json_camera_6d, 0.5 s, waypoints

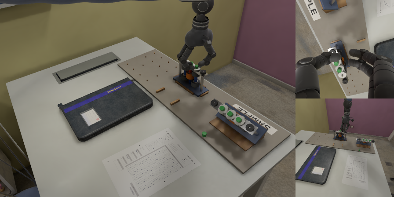R 206 -136 954, 4 76 65, -97 17 -14, 20, tips 0 -22 159, 15 20 160, -15 20 160. Base. Camera 705, -7 -76 -65
{"arm": {"position": [0.206, -0.136, 0.954], "rotation": [0.219, 0.625, -0.750, -0.975, 0.174, -0.140], "gripper": 0.020, "thumb": [0.000, -0.022, 0.159], "index": [0.015, 0.020, 0.160], "middle": [-0.015, 0.020, 0.160]}, "base": [0.000, 0.000, 0.000]}

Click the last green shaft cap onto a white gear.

{"arm": {"position": [0.209, -0.048, 0.863], "rotation": [-0.308, 0.634, -0.709, -0.951, -0.177, 0.255], "gripper": 0.021, "thumb": [0.000, -0.022, 0.159], "index": [0.015, 0.021, 0.160], "middle": [-0.015, 0.021, 0.160]}, "base": [0.000, 0.000, 0.000]}
